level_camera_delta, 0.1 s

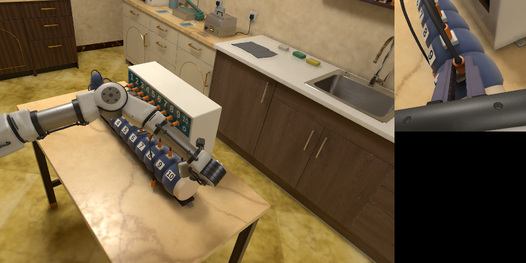R 40 717 765, -37 56 74, 90 0 45, 14. Base. Camera 1687, 8 59 80, 99 -13 0

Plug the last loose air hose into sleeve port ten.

R502498499500500499486 B500500500
